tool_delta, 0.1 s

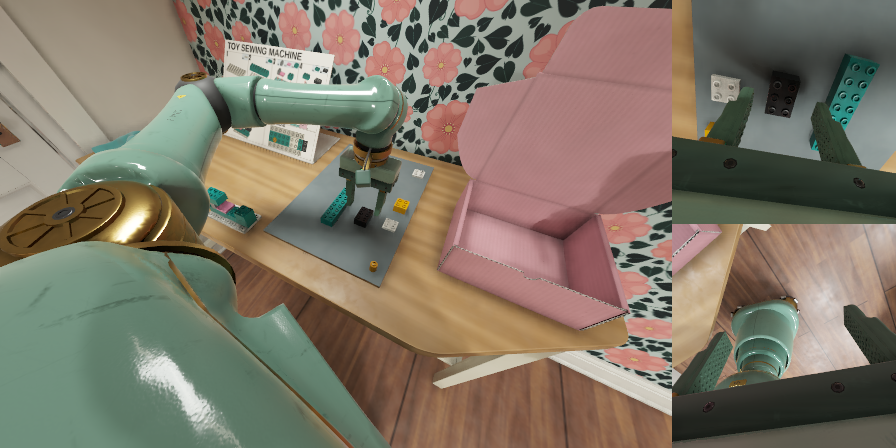R 412 194 -19, 0 100 0, 66 0 -75, 110. L 64 356 370, -1 100 -1, -88 -1 48, 58. Base. Head 49 49. Camera 423, 0 75 66, 100 0 0

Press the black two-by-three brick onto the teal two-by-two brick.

R500500500 L500500500501500500500 B500500500
